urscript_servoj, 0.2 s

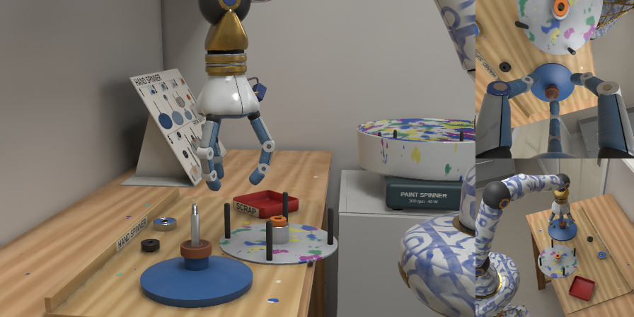R joints 7 20 21 99 -8 63 -104, 497 77 152, -1 0 -100, -51 86 1, 58, tips 0 -37 147, 32 19 147, -32 18 147. Torso joints 515. Camera 436 918 351, 6 -98 -20, -100 -5 -2
servoj([0.1272, 0.3472, 0.3721, 1.7273, -0.1327, 1.1004, -1.8221])
rq_move(152)
set_thumb([0.000, -0.037, 0.147])
set_index([0.032, 0.019, 0.147])
set_middle([-0.032, 0.018, 0.147])
set_torso([0.515])

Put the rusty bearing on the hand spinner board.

servoj([0.0414, 0.4391, 0.3816, 1.5697, -0.1625, 1.1686, -1.7362])
rq_move(151)
